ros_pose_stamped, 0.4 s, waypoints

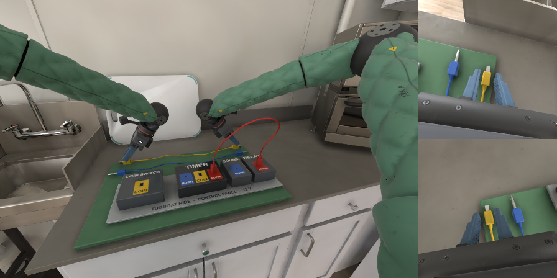R 734 -377 50, -5 -64 -76, -100 8 0, 27. L 770 83 48, 5 65 -76, 100 -8 0, 27. Camera 149 -34 388, 84 -31 -44, -34 -94 0
right_pose: {position: {x: 0.7344, y: -0.3766, z: 0.0503}, orientation: {x: 0.638, y: -0.689, z: 0.234, w: 0.252}}
right_gripper: {position: 0.0270}
left_pose: {position: {x: 0.7695, y: 0.0832, z: 0.0481}, orientation: {x: -0.689, y: -0.638, z: -0.253, w: 0.234}}
left_gripper: {position: 0.0270}

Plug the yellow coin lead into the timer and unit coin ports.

right_pose: {position: {x: 0.7342, y: -0.3776, z: 0.0308}, orientation: {x: 0.639, y: -0.689, z: 0.234, w: 0.251}}
left_pose: {position: {x: 0.7698, y: 0.0824, z: 0.0298}, orientation: {x: -0.689, y: -0.638, z: -0.253, w: 0.234}}
